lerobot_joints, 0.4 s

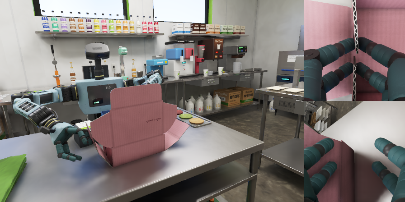R joints 95 49 -98 75 -61 28 -61, 711 -199 83, 69 55 -47, 3 -67 -74, 51, tips 19 -34 131, 19 34 131, -19 33 131, -19 -34 131. L joints 109 19 -112 66 -86 66 -41, 664 118 39, 42 1 -91, 3 -100 0, 0, tips 19 9 130, 19 -5 127, -19 -7 126, -19 7 126. Torso joints 568. Base. Camera 1343 -209 390, -88 41 -24, 43 90 -5
{"right_j1.pos": 95.4, "right_j2.pos": 49.0, "right_j3.pos": -98.0, "right_j4.pos": 75.0, "right_j5.pos": -60.9, "right_j6.pos": 28.3, "right_j7.pos": -61.1, "right_grip.pos": 46, "right_thumb_x.pos": 18.7, "right_thumb_y.pos": -33.6, "right_thumb_z.pos": 131.0, "right_index_x.pos": 18.6, "right_index_y.pos": 33.7, "right_index_z.pos": 131.1, "right_middle_x.pos": -18.6, "right_middle_y.pos": 33.3, "right_middle_z.pos": 130.6, "right_ring_x.pos": -18.6, "right_ring_y.pos": -33.8, "right_ring_z.pos": 131.2, "left_j1.pos": 108.8, "left_j2.pos": 19.3, "left_j3.pos": -111.8, "left_j4.pos": 66.2, "left_j5.pos": -86.1, "left_j6.pos": 66.1, "left_j7.pos": -40.7, "left_grip.pos": 0, "left_thumb_x.pos": 18.9, "left_thumb_y.pos": 8.9, "left_thumb_z.pos": 129.7, "left_index_x.pos": 18.6, "left_index_y.pos": -5.1, "left_index_z.pos": 126.8, "left_middle_x.pos": -18.6, "left_middle_y.pos": -7.0, "left_middle_z.pos": 125.6, "left_ring_x.pos": -18.6, "left_ring_y.pos": 7.0, "left_ring_z.pos": 125.6, "t1.pos": 568.5, "forward.pos": 0.0, "left.pos": 0.0, "turn_left.pos": 0.0}

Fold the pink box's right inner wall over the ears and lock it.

{"right_j1.pos": 102.6, "right_j2.pos": 40.8, "right_j3.pos": -106.9, "right_j4.pos": 78.7, "right_j5.pos": -72.2, "right_j6.pos": 22.0, "right_j7.pos": -40.4, "right_grip.pos": 47, "right_thumb_x.pos": 18.7, "right_thumb_y.pos": -33.9, "right_thumb_z.pos": 131.0, "right_index_x.pos": 18.6, "right_index_y.pos": 34.4, "right_index_z.pos": 131.1, "right_middle_x.pos": -18.6, "right_middle_y.pos": 33.7, "right_middle_z.pos": 130.6, "right_ring_x.pos": -18.6, "right_ring_y.pos": -35.8, "right_ring_z.pos": 131.2, "left_j1.pos": 108.7, "left_j2.pos": 19.2, "left_j3.pos": -111.9, "left_j4.pos": 66.2, "left_j5.pos": -86.2, "left_j6.pos": 66.0, "left_j7.pos": -40.7, "left_grip.pos": 0, "left_thumb_x.pos": 18.8, "left_thumb_y.pos": -0.2, "left_thumb_z.pos": 125.7, "left_index_x.pos": 18.6, "left_index_y.pos": 3.7, "left_index_z.pos": 122.2, "left_middle_x.pos": -18.6, "left_middle_y.pos": 4.9, "left_middle_z.pos": 119.5, "left_ring_x.pos": -18.6, "left_ring_y.pos": -4.8, "left_ring_z.pos": 119.6, "t1.pos": 568.4, "forward.pos": -0.1, "left.pos": 0.0, "turn_left.pos": 0.0}
